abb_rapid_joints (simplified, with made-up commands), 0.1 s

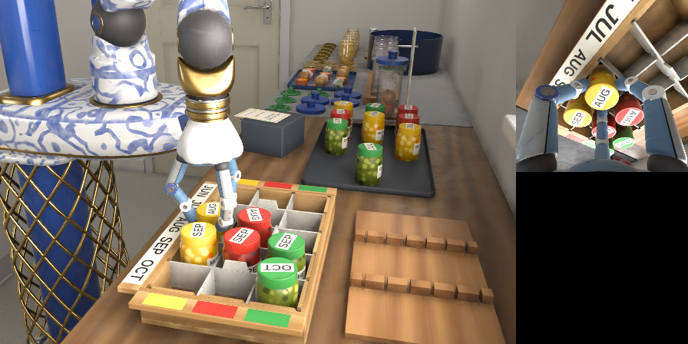R joints 30 44 -28 95 26 47 -81, 387 -378 76, 1 0 -100, 98 21 1, 42, tips 0 -30 146, 26 14 147, -25 15 146. Torso joints 581. Base. Camera 612 -1012 427, -22 89 -39, 97 24 0
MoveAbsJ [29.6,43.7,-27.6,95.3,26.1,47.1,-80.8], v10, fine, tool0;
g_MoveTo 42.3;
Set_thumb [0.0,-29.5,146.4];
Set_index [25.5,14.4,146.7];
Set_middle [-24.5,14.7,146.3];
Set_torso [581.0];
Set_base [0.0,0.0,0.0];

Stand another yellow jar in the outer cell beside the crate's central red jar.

MoveAbsJ [29.5,43.6,-27.6,95.3,26.0,47.1,-80.8], v10, fine, tool0;
g_MoveTo 28.2;
Set_thumb [0.0,-25.5,145.4];
Set_index [19.5,10.4,144.7];
Set_middle [-19.5,11.7,144.3];
Set_base [0.0,-0.1,0.0];
